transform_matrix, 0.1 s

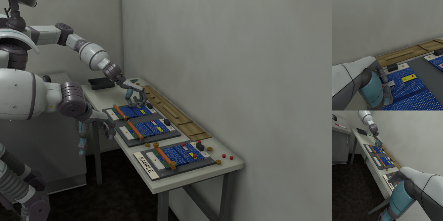R 296 -532 195, 0 0 -100, 83 56 0, 119, tips 21 -14 152, 30 130 154, 6 130 155. L 706 89 9, -1 -33 -94, -100 -2 1, 3, tips 24 -41 133, 27 -75 136, 9 -54 91. Base. Camera 49 -1585 824, 41 81 -42, 90 -44 2
right matrix: -0.564 0.826 0.003 0.296 0.826 0.564 0.004 -0.532 0.001 0.005 -1.000 0.195; gripper: 0.119; thumb: 0.021 -0.014 0.152; index: 0.030 0.130 0.154; middle: 0.006 0.130 0.155
left matrix: 0.023 -1.000 -0.005 0.706 -0.942 -0.020 -0.334 0.089 0.333 0.013 -0.943 0.009; gripper: 0.003; thumb: 0.024 -0.041 0.133; index: 0.027 -0.075 0.136; middle: 0.009 -0.054 0.091
base: 0.000 0.000 0.000

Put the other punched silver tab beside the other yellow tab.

right matrix: -0.564 0.826 0.003 0.297 0.826 0.564 0.004 -0.532 0.001 0.005 -1.000 0.195
left matrix: 0.023 -1.000 -0.005 0.706 -0.943 -0.020 -0.333 0.089 0.333 0.013 -0.943 0.008; gripper: 0.002; index: 0.027 -0.075 0.135; middle: 0.009 -0.054 0.090
